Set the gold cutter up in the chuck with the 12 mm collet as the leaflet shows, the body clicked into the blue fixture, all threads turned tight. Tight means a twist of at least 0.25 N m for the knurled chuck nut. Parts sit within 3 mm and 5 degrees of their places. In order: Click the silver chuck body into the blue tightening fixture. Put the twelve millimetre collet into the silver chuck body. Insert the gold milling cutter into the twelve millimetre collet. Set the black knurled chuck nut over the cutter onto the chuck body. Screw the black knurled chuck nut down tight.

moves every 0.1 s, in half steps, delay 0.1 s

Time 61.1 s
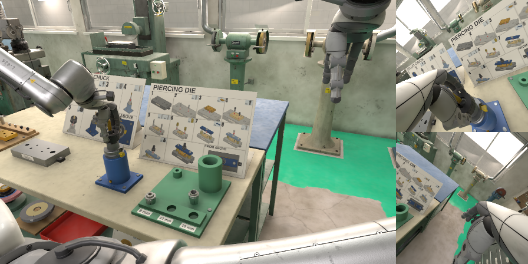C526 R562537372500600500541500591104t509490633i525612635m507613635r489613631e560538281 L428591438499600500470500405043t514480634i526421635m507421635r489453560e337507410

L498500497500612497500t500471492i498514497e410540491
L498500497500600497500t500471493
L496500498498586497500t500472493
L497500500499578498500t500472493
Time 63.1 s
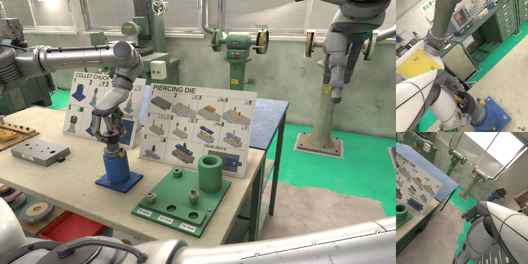C526 R562537372500600500541500591104t509490633i525612635m507613635r489613631e560538281 L428592437501600499571500570043t514480634i526421635m506421635r489453560e368531427

L499498498502564503500t500477495i498512498m500511497e540446474
L497498500504534502500t500491499i499505499m500504499
Lt500501500i499500500m499500500
L497500500503492500500i500499500m500499500
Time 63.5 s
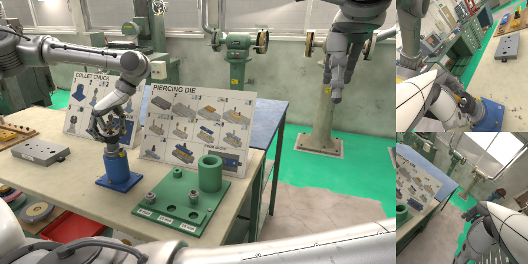C526 R562537372500600500541500591104t509490633i525612635m507613635r489613631e560538281 L428592437500600499589500546045t513481634i526420636m506420636r489453560e372524424

L497500500503478500500t500501500
L497498500501464502500i500499500m500499500e503498498
L497498500501452502500t500502500i500498500m500498500
L497498500500428500500t499505500i500494500m500494500r500501503e487496499
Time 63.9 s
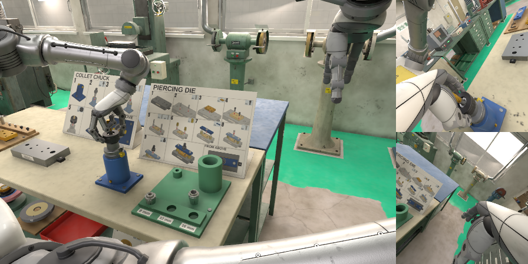C526 R562537372500600500541500591104t509490633i525612635m507613635r489613631e560538281 L428592437500600500575500566048t513482634i526418636m506418636r489453560e371524424

L497498500502402499500t499504500r500502506
L496498501502388499500t500502500i500497500r500503507e450492499
L494498499499384498500r500502507
L494496499499384498500t500499500r500501505e404522507
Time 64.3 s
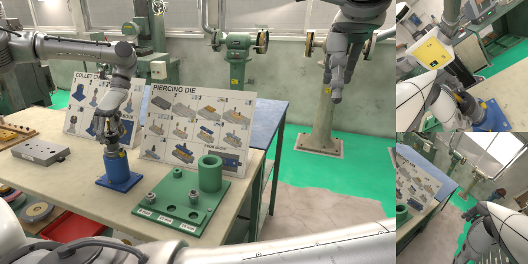C526 R562537372500600500541500591104t509490633i525612635m507613635r489613631e560538281 L428592437500600501511500599057t513486634i526413636m506413636r489456568e361522423

L497498500499384498500e382548511
L496498501499384498500e380538497
L496498501500384497500r500500501
L496496498500384497500e405468457
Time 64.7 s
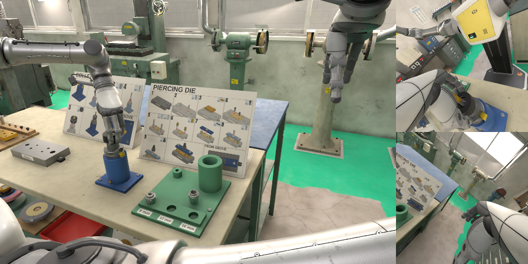C526 R562537372500600500541500591104t509490633i525612635m507613635r489613631e560538281 L428592438499600500442499581056t513485634i526413636m506413636r489456571e344527424

L498496497502384496500
L496496498503392498500e449432443
L497498500503402498500
L499498498502416496500e512404437
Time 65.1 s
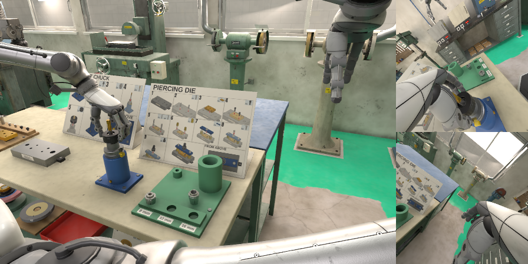C526 R562537372500600500541500591104t509490633i525612635m507613635r489613631e560538281 L428592438498600500401498515056t513485634i526413636m506413636r489456571e328517414

L499498496502438496500
L499496496503454498500
L496496498503460500500e559422448
L493496497503462500500e536454467
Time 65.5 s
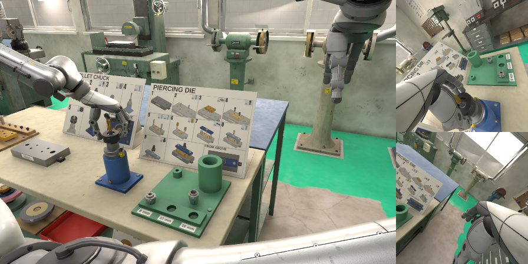C526 R562537372500600500541500591104t509490633i525612635m507613635r489613631e560538281 L429592438500600499405500468056t513485634i526413636m506413636r489456571e336495399

L494500495500462500500
L497502495500446500500e458552535
L496500501500416500500e459578556
L497496502502394499500e498562556
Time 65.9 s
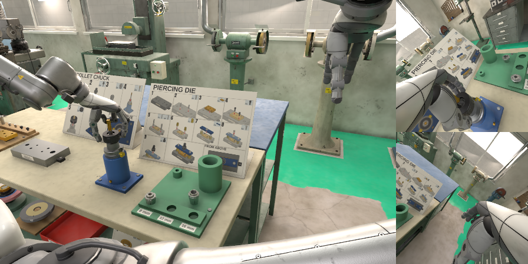C526 R562537372500600500541500591104t509490633i525612635m507613635r489613631e560538281 L428592437499600499426498433056t513485634i526413636m506413636r489456571e331501403

L500496500503386498500
L502498496502384499500
L502498496501384502500e631452495
L499498496500384503500
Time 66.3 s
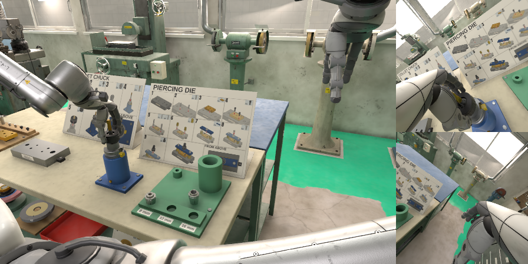C526 R562537372500600500541500591104t509490633i525612635m507613635r489613631e560538281 L428592438501600499489499401056t513485634i526413636m506413636r489456571e340502407

L498498497500384503500e639466481
L496500498500384503500
L496500498501384504500
L498500494498398504500t501497500i500504500m500504500e599504491
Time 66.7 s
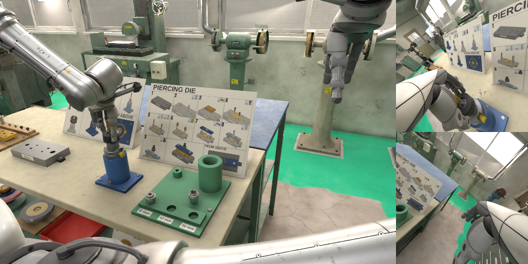C526 R562537372500600500541500591104t509490633i525612635m507613635r489613631e560538281 L428592438501600500574499432056t513485634i526413636m506413636r489456571e371495404

L500498493498424504500t501495500i500505500m500505500
L499498496500454503500i500505500m500506500
L498500497498480501500t501496500i500506500m500506500
L496500498t500501500i500506500m500506500
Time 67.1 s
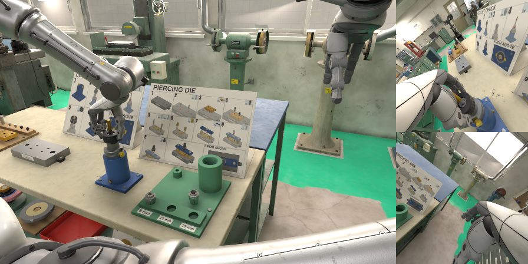C526 R562537372500600500541500591104t509490633i525612635m507613635r489613631e560538281 L428592438500600500594500465047t513482634i526419636m506418636r489456571e380496403

Lt500499500i500501500m500501500
L498500497500500500500t501488498i499505499m500505498r500500498
Lt502476495i498509498m500509496r500500497
Lt503470493i498514497m500514496r500500497
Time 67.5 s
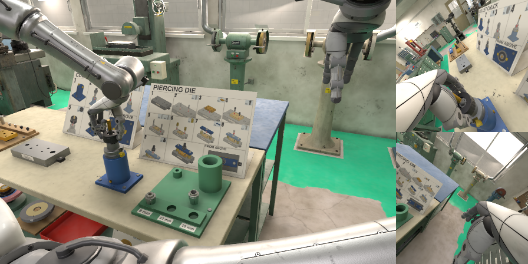C526 R562537372500600500541500591104t509490633i525612635m507613635r489613631e560538281 L428592437500600500594500465045t513481634i526420636m507419636r489456570e380496403

Lt502472493m500514496r500500497
L497498500500504500500t502471493i498516497m500516496r500500497
L497498500500526500500t502471493r500500497
L497498500500552500500t502471493r500500497
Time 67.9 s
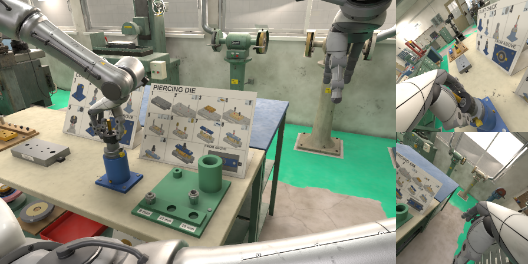C526 R562537372500600500541500591104t509490633i525612635m507613635r489613631e560538281 L428592437500600500591500458043t514480634i526420636m507420636r489456566e379496403

L497498500499582498500t502471492m499515495r500499497
L497498500499602498500t502471492r500499497
L497498500500612497500t502471492r500499497e398506512
L497498500500616497500t502471492r500499498
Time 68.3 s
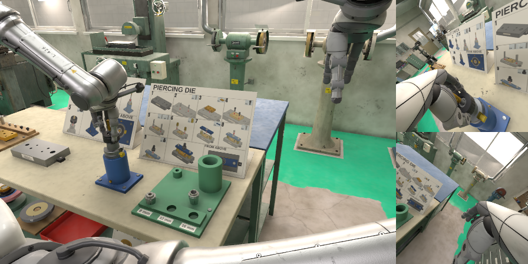C526 R562537372500600500541500591104t509490633i525612635m507613635r489613631e560538281 L428592437499600499554500416043t514480634i525421636m506420636r489455563e368495404

L497498500500616497500t502470492
L497498500500616497500t502471492r500499499e370546517
L497498500499616498500t502471492r500499499
L497498500499614498500t502470492e392548501
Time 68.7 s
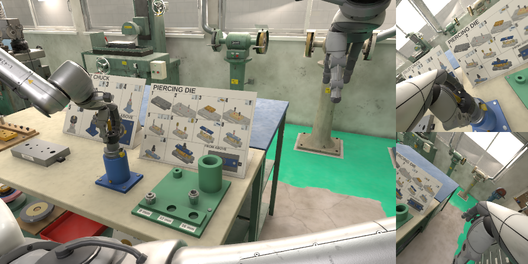C526 R562537372500600500541500591104t509490633i525612635m507613635r489613631e560538281 L428592437499600500464499407043t514480634i525421636m506420635r489454561e337503408

L497498500498606497500t502471492i499515496
L496498498498598497500t502471492e452514488
L497498500498588497500t502471492
L498498501499578498500t501471493e493510505
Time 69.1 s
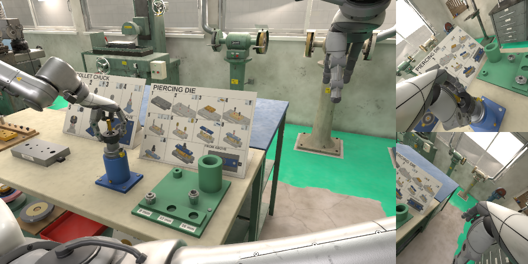C526 R562537372500600500541500591104t509490633i525612635m507613635r489613631e560538281 L428592437499600500415499447043t514479634i526420635m506420635r489454560e327507406

L500498500499570498500t501471493e488546528
L500498500499572498500t501471493m501514496e482580547
L497498500500584500500t501470492e491602560
L497498500497596500500t501470492
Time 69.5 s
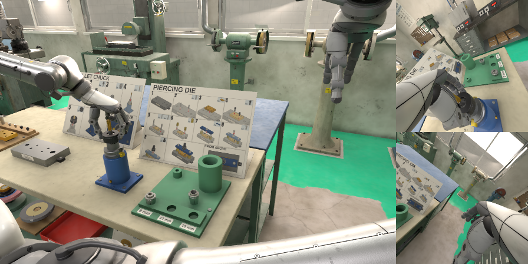C526 R562537372500600500541500591104t509490633i525612635m507613635r489613631e560538281 L428592438499600501400499506043t514480634i527421635m507420635r489454560e323520413

L499498498497606500500t501471492
L498498497497614500500t501471493
L498496497497616500500t501471493e594548553
L498498497497616502500t501471493
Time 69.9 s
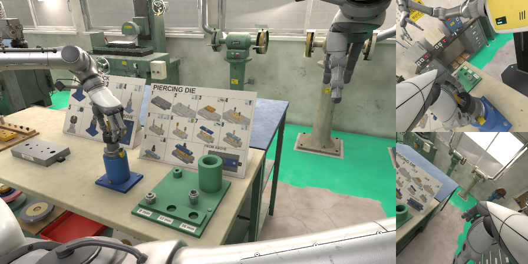C526 R562537372500600500541500591104t509490633i525612635m507613635r489613631e560538281 L428592438501600501434500575043t514479634i527421635m507420636r489454560e335534424

L498498497500616503500t501471492e614530536
L498498497500616503500t501471492e615522526
L498496497500616503500t501471492e609510515
L496496498501618504500t502471492e603500507
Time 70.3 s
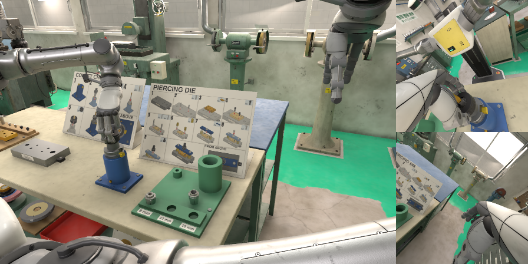C526 R562537372500600500541500591104t509490633i525612635m507613635r489613631e560538281 L428592437502600500511500599043t514480634i527421635m507420636r489454560e355538429

L496496498501618504500t502471492e591476494
L499496498502614503500t502471492e581444479
L497496500502596503500t502471492e563432472
L496496498502576503500t501477495i498512498m499512497e543446474
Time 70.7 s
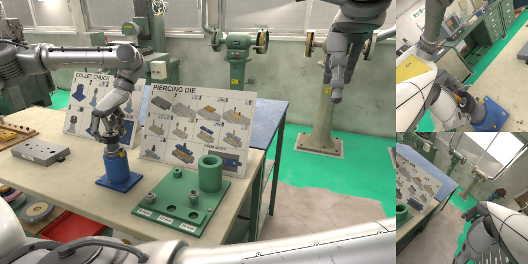C526 R562537372500600500541500591104t509490633i525612635m507613635r489613631e560538281 L428592437501600499578499563043t514479634i527421635m507420636r489454560e369529426

L497496500502546503500t500491499i499505500m500505499
Lt500501500i500499500m500499500
L496498498501494502500
L497500500503476500500m500499500
